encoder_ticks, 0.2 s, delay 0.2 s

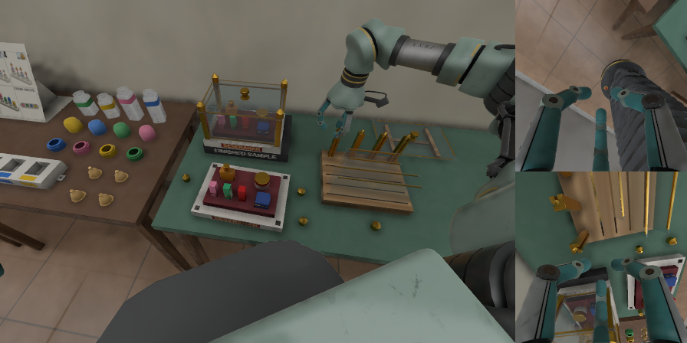R joints 97 62 -102 90 -116 99 68, 501 -419 190, 2 3 -100, -32 95 2, 35, tips 0 -26 146, 22 13 146, -22 13 147. L joints 121 78 -106 138 -114 117 -27, 299 344 273, 0 0 -100, 67 -74 0, 34, tips 0 25 146, 21 -13 147, -22 -13 147. Torso joints 407. Base. Camera 93 -26 636, 58 -21 -79, -34 -94 0
3156,2759,889,3075,726,3177,2820,35,0,-26,146,22,13,146,-22,13,147,3422,2939,844,3621,748,3374,1741,34,0,25,146,21,-13,147,-22,-13,147,407,0,0,2048

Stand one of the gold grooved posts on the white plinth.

3185,2731,851,2928,738,3208,2712,35,0,-26,146,22,13,146,-23,13,147,3423,2940,844,3621,748,3374,1741,34,0,25,146,21,-13,147,-22,-13,147,407,0,0,2048
